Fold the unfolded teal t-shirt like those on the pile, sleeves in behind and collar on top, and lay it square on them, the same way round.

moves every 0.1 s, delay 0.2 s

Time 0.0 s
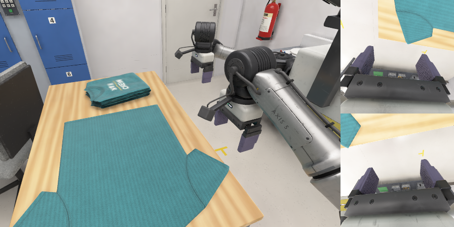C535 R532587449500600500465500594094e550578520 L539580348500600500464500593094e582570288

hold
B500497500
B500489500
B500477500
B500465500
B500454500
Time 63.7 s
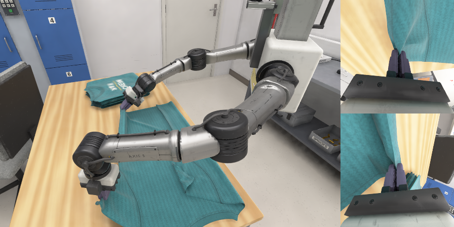C535 R437638463431567474437426476004e536593520 L452630339496600499600504491004e536572339

R501499501501500499500 L518481505500493504500
L519483506500492503500
R502499500501500498500 L521483507500491503500
R503499501 L523483508500491503500
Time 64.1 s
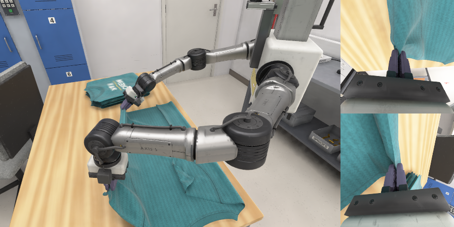C535 R438638464432569474436427476004e536593520 L459622342491600497600509501004e545572332

R504498502501500498500 L526484509500490503500
R504499502501500498500 L527486510501490503500
R504499501501500497500 L528488510501490503500
R504500501 L528491509500490503500
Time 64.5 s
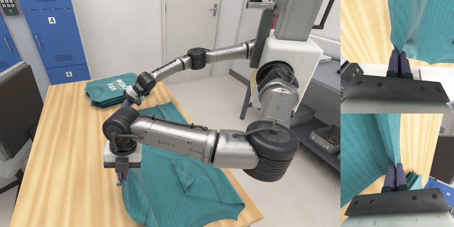C535 R439638464434571475434429475004e536592522 L469615345487599495598514514004e555574326

R505500502501500497500 L528495510500490503500
R506500503501500497500 L528499511501490502500
R507500503501500496500 L529502510502489501500
R507501503501500496500 L529503510502489501500
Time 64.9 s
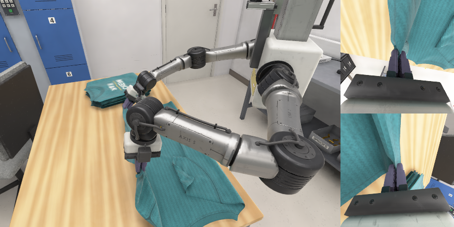C535 R441638465437574476431432474004e536591523 L480612349483598493594518528004e565579322

R508501503502500495500 L529504510502489502500
R508501502502500496500 L529505510502490502500
R508501503502500496500 L528505510502490501500
R507502503501500496500 L526506510502490501500
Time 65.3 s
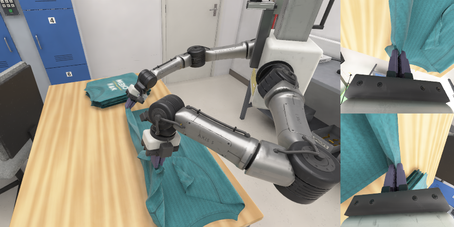C535 R444638466441578478427437473004e536590525 L492613354481598493588520543004e574583320

R506502503501500495500 L524507510502490501500e516510498
R506503502502500495500 L524510509502491500500e517512498
R506504502502500495500 L523513508502491499500
R506505502502500495500 L523516508502491499500
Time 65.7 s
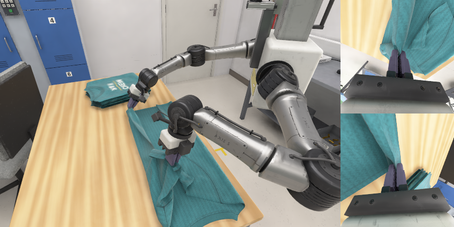C535 R447639467446582480424442471004e536590526 L503616358480598493581520556004e581587319

R506505502502500496500 L521518508502492499500
R505505502502500496500 L519519507502492499500
R504505502501500496500 L516518506502492499500
R504504501501500496500 L513518505502493499500
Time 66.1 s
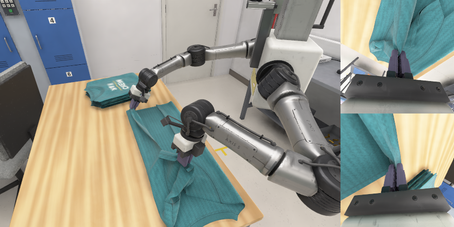C535 R450640468451585482420448470003e536590526 L512623361482598493573518566004e588590318

R503504501501500496500 L511518504502495498500e508506500
R503504501501500497500 L511518504502496498500
R503505501501500497500 L510517504501496498500
R503504501502500497500 L509517503501496498500
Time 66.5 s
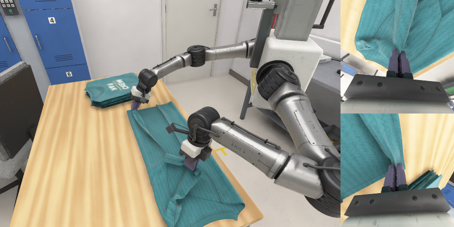C535 R451642469456588483417453469003e536591525 L518630363485599494567515572004e591592318

R502504500 L507517503501496498500
R501504500501500498500 L506517502501497499500
R502504501501500498500 L506516502501497499500
R502504501501500498500 L506516502501497498500e503504500
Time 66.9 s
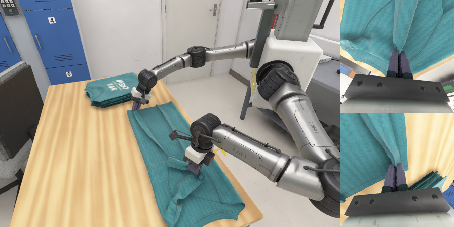C535 R452644469459590485416456468003e536591524 L521637365488599495563512576004e593591318

R502504501500500498500 L504515502501497498500
R501504500500500498500 L502513501501498499500
L501508500
hold
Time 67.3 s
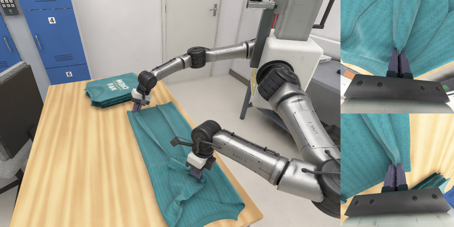C535 R453646469461591485415458468003e536592523 L523644365490599495561510579004e593592318

hold
hold
R500500501501500499514
R501500501501500498507
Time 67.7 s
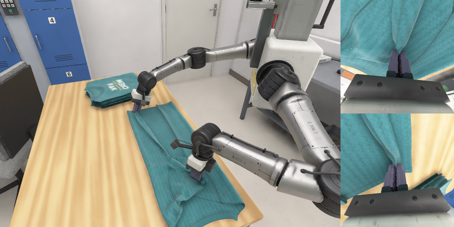C535 R453646469462591485415459468003e536592523 L523645365490599496560509579004e593592318

R502500500
R503501501501500498509
R503501501501500498500
R503501501501500497507
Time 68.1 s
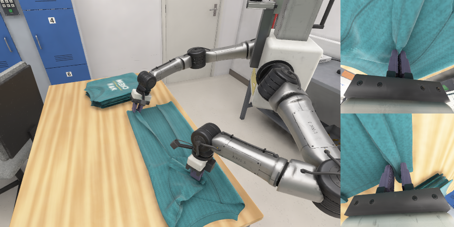C535 R453646470464592487414461467014e536592522 L523645365490599496560509579004e593592318

R504501501501500496500
R505502502501500496503
R506502502502500495500
R507503503502500494500
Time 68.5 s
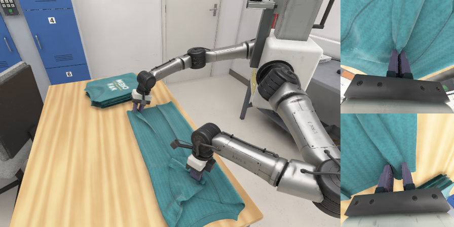C535 R455647470468594488412466467024e536592522 L523645365490599496560509579004e593592318

R509503503502500494500
R510503504503500493500
R511502505503500492500
R513502504503499492500
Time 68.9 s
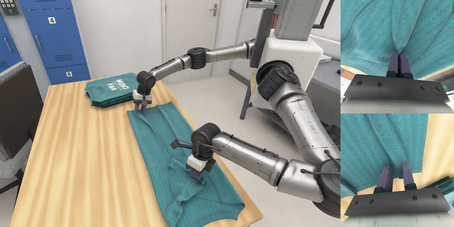C535 R459648472477597491409475466024e536592521 L523645365490599496560509579004e593592318

R514502505503500492500
R515502506503500493500
R516501507502500494500e499496512
R518501507502500495500
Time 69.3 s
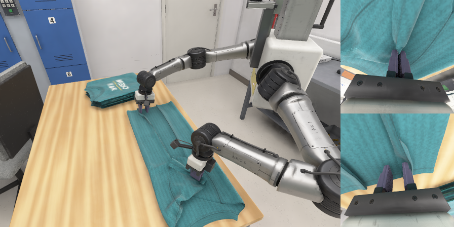C535 R464649474487599495407487465024e536592522 L523645365490599496560509579004e593592318

R518500507502500496500
R518500506501500496503
R516497506501500496500
R515493504501500496506
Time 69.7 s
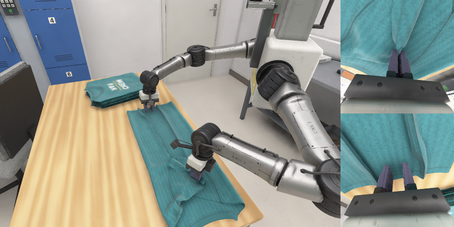C535 R472649476493600498407493465024e536591529 L523645365490599496560509579004e593592318

R513487501502500496500
R513482499502500496511
R513479494
R514477488500500499506
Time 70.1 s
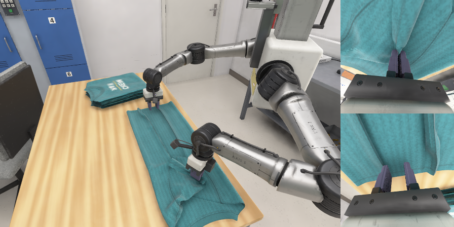C535 R477644477499600500406499465036e536588533 L523645365490599496560509579004e593592318

R515476482
R516474477500500500506e498484493
R516474473e498482489
R516476472500500499505
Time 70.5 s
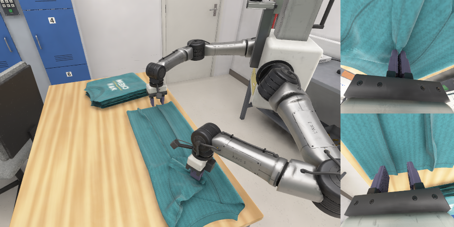C535 R484634471499600500406499465048e536582533 L523645366490599496560509579004e593592318

R516480474
R516482475500500500503 L501500500
R515485477
R514486477500500500504
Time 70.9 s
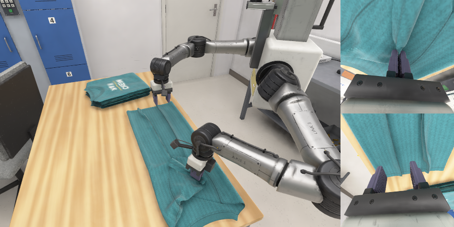C535 R490625460500600500406500465056e535577528 L523645365490599496560509579004e593593318

R513486477
R513488477500499500503
R513489478
R512490478
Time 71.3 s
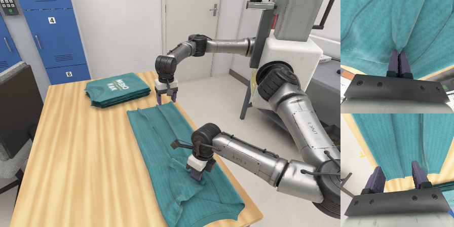C535 R496620450499600500407500465063e535574521 L524645365490599496560509579004e593593318

R511490479
R511492480500500500505e502492486
R510493481
R510494482
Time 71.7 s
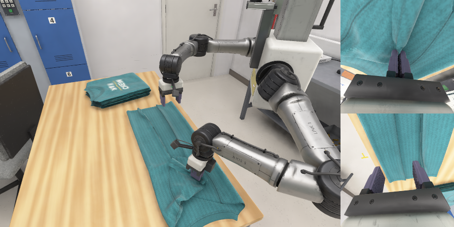C535 R501616441499600500407500464068e536572515 L524645365490599496560509579004e593592318

R509495483
R508496485
R505498490
R502499496500500500503
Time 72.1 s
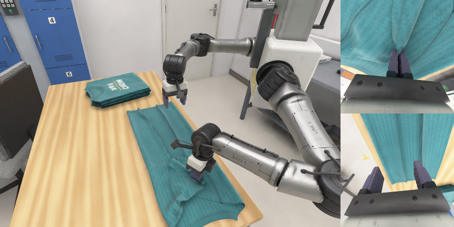C535 R505614434500600500407500464068e536570509 L524646365490599496560509579004e593592318

hold
hold
hold
hold
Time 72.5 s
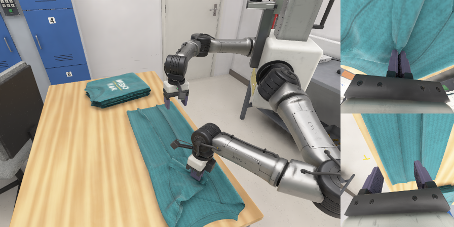C535 R505613433500600500407500464071e537570508 L524645365490599496560509579004e593592318

hold
L500500501501499499504
L501500502501499498509
L501500502501500497500
L502500503501500497516
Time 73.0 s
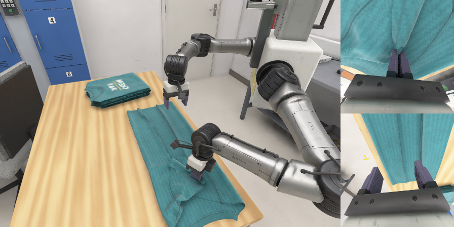C535 R505613433500600500407500464071e537570508 L524645366491600497560508580004e593592318

L502500503501500497500
L503500503501500497515
L503501503501500497500
L503501504501500497508
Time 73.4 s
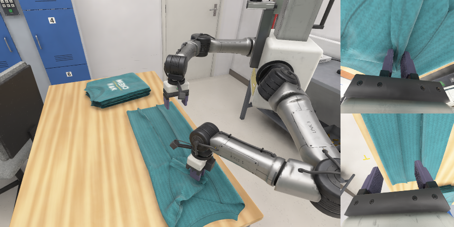C535 R505613433500600500407500464071e537570508 L525646367496600498560504580029e591591318

L503501504502500496500
L503501504502500496508
L503502504501500496500
L504502505501500496506
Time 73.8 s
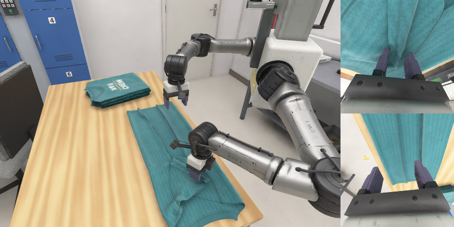C535 R505613433499600500407500464071e537570508 L526646369501600500560499580045e589591318

L505502506502500496500
L506501508502500496500
L507501510501500497500
L509501513501500497500e492492500
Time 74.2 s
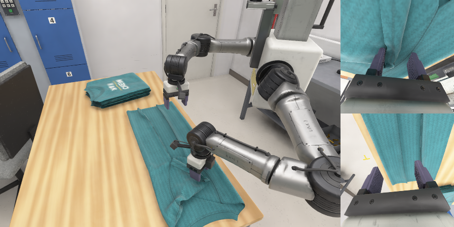C535 R505613433499600500407500464071e537570508 L528647371506600502560494580051e587590318

L512501516501500497500
L513501517501500497500
L512501515501500497500
L510500513502500497500
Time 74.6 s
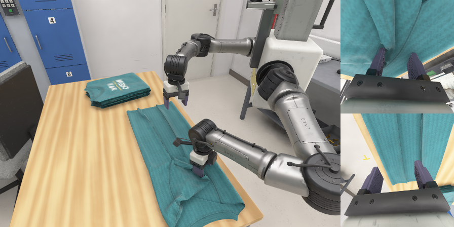C535 R505613433500600500407500464071e537570508 L532647377511599504560491580051e584587318

L507499509501499497500
L504497505501498497500
L501493501500496498500
L500488499500494499500
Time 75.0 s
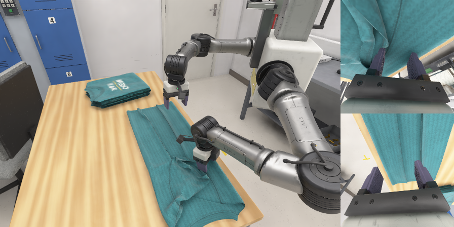C535 R505613433499600500407500464071e537570508 L536647381515599505558487580051e582586319

L500485499499493499500
L500484497499492499503
L497482492498489501500
L494481485497486502505e516508498
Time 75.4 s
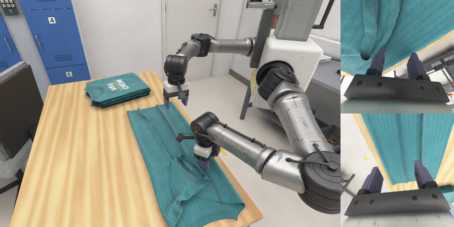C535 R505613433500600500407500464071e537570508 L535641381516599506550487586051e584586318

R500500500 L491480477497484503500
L488480472497483503500
L486482468497484503500
L484484467497484503505e511505500
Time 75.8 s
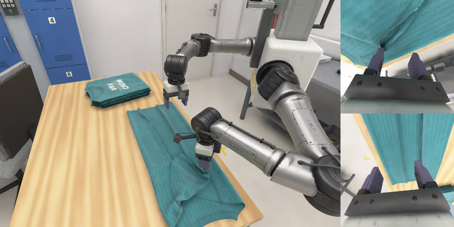C535 R505613433500600500407500464071e536570508 L532633372511599505530492595056e590589318

L485488469496485503500e508505500
L486491472497485503500e504504501
L487495475497486503500
L488497478498486502504
